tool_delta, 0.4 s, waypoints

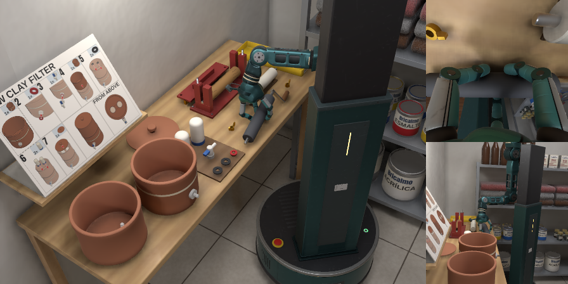R 99 1211 1438, 21 98 -1, 83 -18 52, 41, tips 0 -23 149, 20 11 149, -35 20 152. Base. Camera 2021, -4 68 73, 100 6 0

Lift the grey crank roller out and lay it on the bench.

R498501508501501500524t500482503i518511504m502499500 B500500500
